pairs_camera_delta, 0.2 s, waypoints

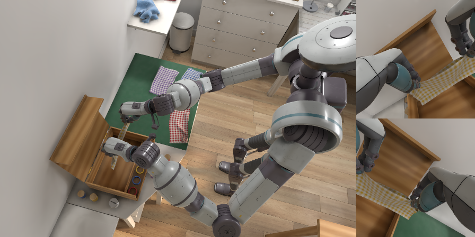R -256 5 1216, -38 40 83, -90 -36 -23, 0, tips 21 46 154, 30 63 155, 6 59 154. L -299 152 1125, -37 36 86, 88 44 20, 0, tips 21 -47 154, 30 -63 155, 6 -60 154. Base. Camera 1328, 9 -48 -87

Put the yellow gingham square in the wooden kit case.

R: position x=-13 y=+23 z=-7 rotation rx=+0.0 ry=-0.4 rz=+0.2 thumb thumb_x=+1 thumb_y=+11 thumb_z=-3 index index_x=-1 index_y=-7 index_z=-3 middle middle_x=+0 middle_y=-1 middle_z=-1 | L: position x=-13 y=+24 z=-6 rotation rx=+0.0 ry=-0.6 rz=+0.3 thumb thumb_x=+1 thumb_y=-12 thumb_z=-4 index index_x=+0 index_y=+8 index_z=-3 middle middle_x=+0 middle_y=+3 middle_z=-1 | base forward=+0 left=+0 turn_left=+0.0
